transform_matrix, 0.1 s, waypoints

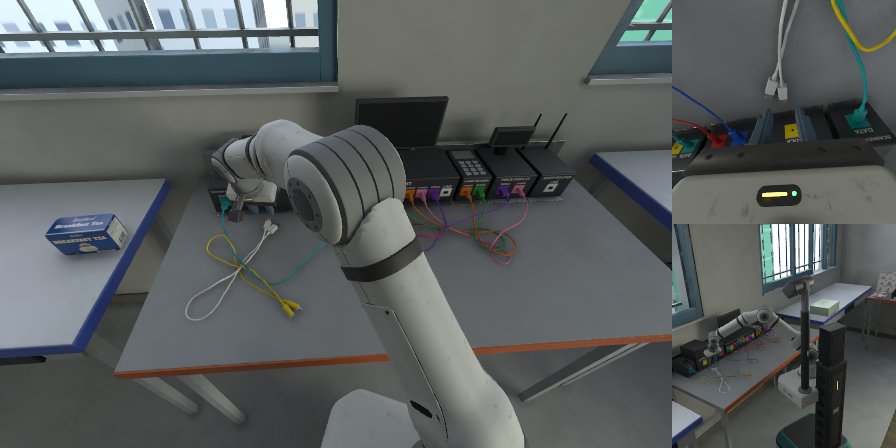R 486 534 67, 34 8 -94, -23 97 0, 32. Base. Head 17 46. Camera 1 174 603, 66 21 -72, 30 -95 0
matrix: -0.915 -0.226 0.335 0.486 -0.212 0.974 0.079 0.534 -0.344 0.001 -0.939 0.067; gripper: 0.032
base: 0.000 0.000 0.000
head: 0.304 0.800

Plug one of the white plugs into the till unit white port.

matrix: -0.914 -0.233 0.331 0.488 -0.218 0.973 0.081 0.534 -0.341 0.001 -0.940 0.063; gripper: 0.029
base: -0.001 0.000 0.000
head: 0.299 0.799
